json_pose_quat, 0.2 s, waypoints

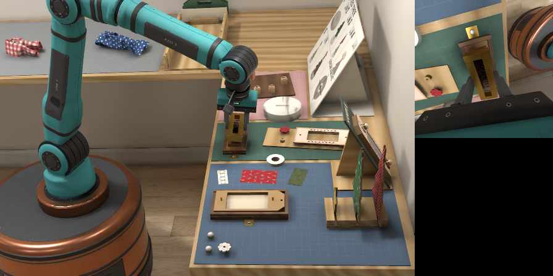R 706 -170 859, -12 20 -97, -99 -6 11, 43. Camera 982 -1813 1862, -18 83 -53, 98 17 -8
{"arm": {"position": [0.706, -0.170, 0.859], "rotation": [0.032, -0.721, 0.684, 0.112], "gripper": 0.043}}

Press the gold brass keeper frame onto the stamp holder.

{"arm": {"position": [0.704, -0.169, 0.849], "rotation": [0.032, -0.720, 0.684, 0.112], "gripper": 0.033}}
